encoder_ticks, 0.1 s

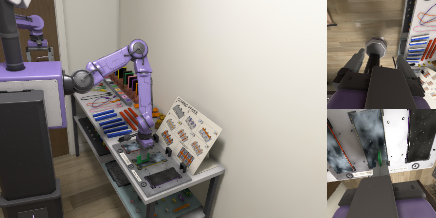R joints 147 57 -90 127 105 -38 -99, -36 -513 57, 0 0 -100, -98 -22 0, 4. L joints 142 -13 37 68 12 -90 67, 516 -44 373, 0 0 -100, 0 -100 0, 94. Torso joints 831. Base. Camera -1060 -197 923, 82 -32 -48, -32 -94 9
3725,2694,1026,3489,3244,1613,921,4,3664,1905,2474,2818,2187,1029,2812,94,831,0,0,2048

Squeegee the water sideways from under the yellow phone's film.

3718,2733,988,3451,3230,1573,937,0,3664,1902,2475,2815,2188,1027,2814,94,831,0,0,2048
